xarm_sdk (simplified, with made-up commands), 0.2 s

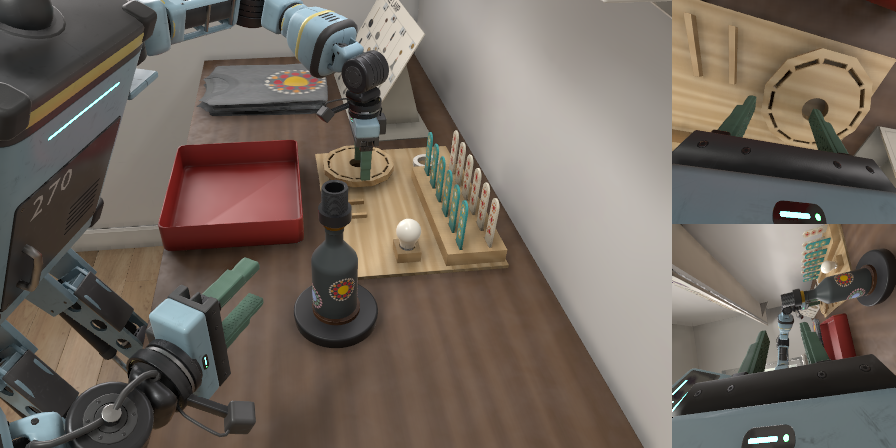R 440 -177 254, 28 96 -1, 0 -1 -100, 44. L 471 432 54, 0 -1 -100, -31 95 -1, 75. Base. Camera 633 -608 695, -16 78 -61, 98 20 -1
right.set_servo_cartesian([440.3, -177.0, 254.5, -90.5, -0.1, -16.3])
right.set_gripper_position(339)
left.set_servo_cartesian([471.4, 431.7, 54.3, -179.5, -0.4, -161.9])
left.set_gripper_position(578)
base.move(0.0, 0.0, 0.0)

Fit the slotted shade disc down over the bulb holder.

right.set_servo_cartesian([440.4, -176.7, 254.4, -90.5, -0.1, -16.3])
left.set_servo_cartesian([470.4, 431.7, 45.3, -179.5, -0.4, -161.9])
